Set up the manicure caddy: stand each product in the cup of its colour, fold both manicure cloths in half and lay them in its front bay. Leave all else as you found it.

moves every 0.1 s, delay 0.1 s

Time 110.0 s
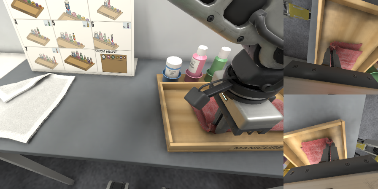C547 R595569286487599500501500400005e631529222 L546569286513599500499500600005e473486291 E506547

L500500500
R500500500500500500510 L500500499499500500510
R500499499500500500506 L500499498500500500505
R500498498500500500513 L500498498500500500506
R500497497 L500497498
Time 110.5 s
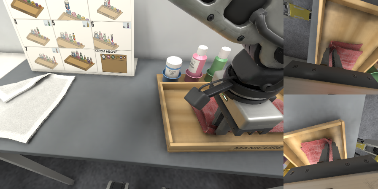C547 R595569286487599500501500400011e631529222 L546569285513599500499500600011e473486291 E506547

L500498498
L500499499
hold
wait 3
R500493499 L500493499
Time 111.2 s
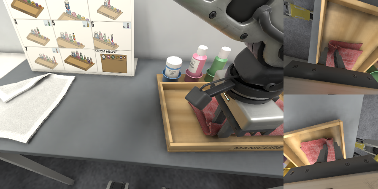C547 R595568285487599500501500400020e631530221 L546568285513599500499500600021e473485291 E506547

R500485498 L500485498
R500477498 L500478498
R498474499500501500503 L498474500500501500503
R487475504500503500500 L490476504501505501500
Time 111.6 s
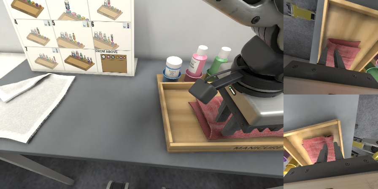C547 R595562285487599500501500400020e631529222 L546562284513599500499500600021e471484290 E506547

R474478509500505500505 L479481508502509502504
R463484513500507500500 L472488511502513502500
R458488515500509500503e495483537 L468493513502515502505
R455491516500510501500e491479539 L466497514502516503500
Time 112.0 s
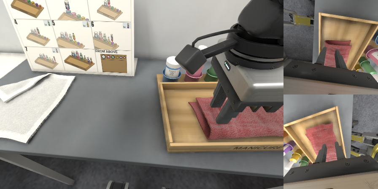C547 R585553288487599501494500400027e631525233 L539554287511599501512498599028e463481291 E506547

R454492516500510500504 L465498514502516503505
R452493516500510500500 L464499514503517503500
R451493517500510501504 L464499514503518503505e468502503
R450493517500511501500 L463499515503518503500
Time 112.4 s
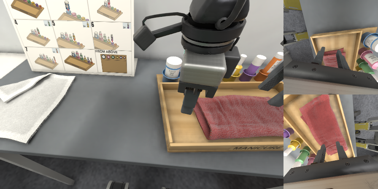C547 R565549295488599503480500402034e625516251 L524553293508600502536495593038e449483295 E506547

R450493517500511501503e471479541 L463499515503517503505
R449493518500511500500e466477539 L462500515503517504500
R450493518500511500504e463479536 L462500515503518504505
R450493518501511500500e460481533 L463500515502518503500
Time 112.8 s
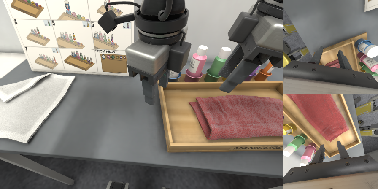C547 R543546303488599504464500407041e613507269 L507552299505600505559493580048e434485296 E506547

R450493518501511501504e458483529 L463500516502518503505
R451493517500510501500 L463499516503518503500
R455494515500509501500 L463499515503518503505
R465496512501507500500 L463499515503517503500
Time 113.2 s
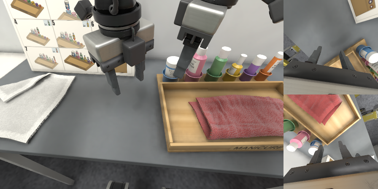C547 R522543310489599506449500414049e595499282 L491552306502600508579494561058e419490294 E506547

R477497508501505500500 L463499515503517503505e469511488
R489498504 L463499515503518504500e470511486
R497499501500501501500 L463499516503518504505e472513486
R500500500 L463500516503518503500e472516485
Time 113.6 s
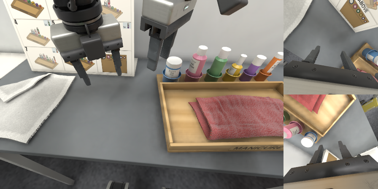C547 R511542314490599507443500418049e584496287 L475552313501599512592495538068e405495289 E506547

R500500500500500500500 L464500515503518503505e473515484
L465499514503517503500e477515484
L467499514502516503500e480514485
L474500511502513502500
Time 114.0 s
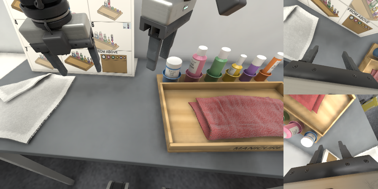C547 R510542314489599507443500418049e584496287 L459552319500599516599498512078e393502282 E506547

L483500507502508502500
L492500503501504502500
hold
hold
